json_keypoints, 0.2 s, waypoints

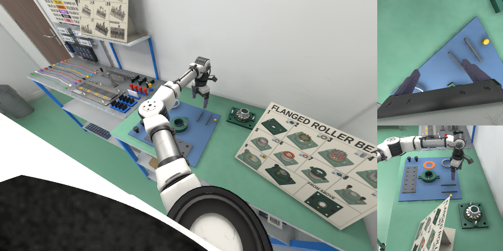R 830 245 934, 0 0 -100, -51 -86 0, 105. Base. Head 26 50. Camera 240 34 1438, 58 28 -77, 44 -90 0
{"arm": {"points": [829.6, 245.2, 1053.7, 861.9, 298.3, 933.6, 797.9, 191.1, 933.9]}, "base": [0.0, 0.0, 0.000], "head": [0.451, 0.871]}

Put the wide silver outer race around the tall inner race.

{"arm": {"points": [818.4, 301.9, 1048.4, 850.6, 355.4, 928.5, 786.7, 248.2, 928.4]}, "base": [-0.2, 0.1, 0.000], "head": [0.449, 0.871]}
